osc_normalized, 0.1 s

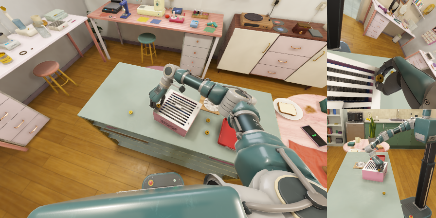R 517 -10 134, 1 1 -100, -55 84 0, 18, tips 16 27 124, 24 60 125, 6 61 125, -10 43 56, -22 41 51. Base. Head -5 58. Camera 122 -10 728, 53 -4 -85, -9 -100 0

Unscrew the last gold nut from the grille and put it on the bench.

[0.000, 0.000, 0.000, 0.000, -0.001, 0.303, 0.93, 0.000, 0.000, 0.000, 0.000, 0.000, 0.000, 0.000, 0.000, 0.000, 0.000, 0.000, 0.000, 0.000, 0.000, 0.000, 0.000, 0.000, 0.000, 0.000, 0.000]
